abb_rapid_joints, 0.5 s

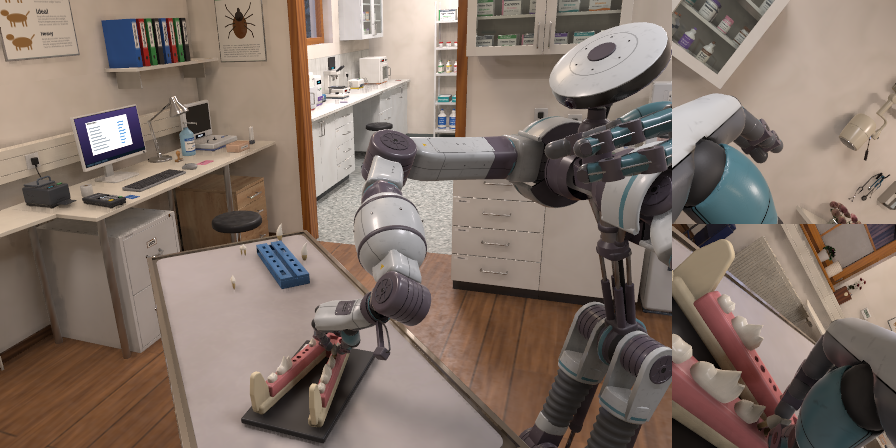R joints 111 -2 -114 81 65 -111 106, 708 73 91, -7 -50 -86, 81 -53 24, 0, tips 21 45 153, 24 72 154, 9 56 79. L joints 47 57 32 123 45 -85 90, 548 583 598, 91 -35 -22, -38 -91 -17, 119, tips 21 14 152, 30 -130 154, 6 -130 154. Torso joints 545. Base. Camera 939 1098 740, -22 -92 -33, -97 25 -5
T_ROB_R: MoveAbsJ [111.1,-1.6,-114.2,81.1,65.5,-111.2,105.5], vmax, fine, tool0;
T_ROB_R: g_MoveTo 0.0;
T_ROB_R: Set_thumb [21.5,44.9,152.9];
T_ROB_R: Set_index [24.2,71.9,154.4];
T_ROB_R: Set_middle [8.6,56.1,78.7];
T_ROB_L: MoveAbsJ [46.8,57.2,31.8,122.8,44.7,-85.4,89.6], vmax, fine, tool0;
T_ROB_L: g_MoveTo 119.0;
T_ROB_L: Set_thumb [21.4,13.5,151.9];
T_ROB_L: Set_index [29.9,-129.6,153.6];
T_ROB_L: Set_middle [5.8,-130.1,154.5];
Set_torso [544.8];
Set_base [0.0,0.0,0.0];

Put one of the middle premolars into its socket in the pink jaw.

T_ROB_R: MoveAbsJ [110.4,-1.7,-114.4,80.9,64.8,-111.0,105.9], vmax, fine, tool0;
T_ROB_R: Set_thumb [22.8,53.7,150.1];
T_ROB_R: Set_index [25.1,63.2,151.5];
T_ROB_R: Set_middle [8.6,55.6,79.0];
T_ROB_L: MoveAbsJ [46.9,57.2,31.7,122.8,44.8,-85.4,89.7], vmax, fine, tool0;
Set_base [0.0,-0.2,0.0];
